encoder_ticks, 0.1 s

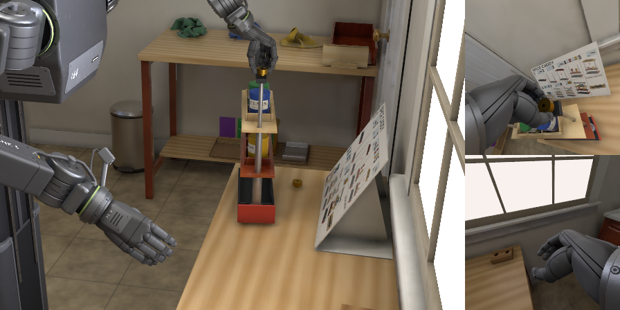R joints 75 102 -124 136 -25 -34 161, 371 -330 302, 46 54 -71, 77 -64 0, 24, tips 13 21 104, 18 58 106, 3 58 105, -11 58 103, -23 60 91. L joints 134 67 -140 131 57 -76 100, 454 309 422, 0 0 -100, -84 -54 0, 23, tips 12 -22 104, 18 -58 106, 3 -56 104, -10 -52 102, -23 -53 92. Torso joints 923. Base. Camera 633 -1278 889, -14 91 -40, 99 16 2
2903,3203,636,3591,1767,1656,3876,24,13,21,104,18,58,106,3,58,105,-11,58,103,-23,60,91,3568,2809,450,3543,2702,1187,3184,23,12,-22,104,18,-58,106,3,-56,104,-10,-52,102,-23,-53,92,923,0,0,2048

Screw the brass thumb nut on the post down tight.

2903,3203,636,3591,1766,1656,3876,24,13,21,104,18,58,106,3,58,105,-11,58,103,-23,60,91,3569,2809,451,3543,2703,1187,3183,20,13,-22,104,17,-58,106,3,-56,105,-10,-52,102,-23,-53,92,923,0,0,2048
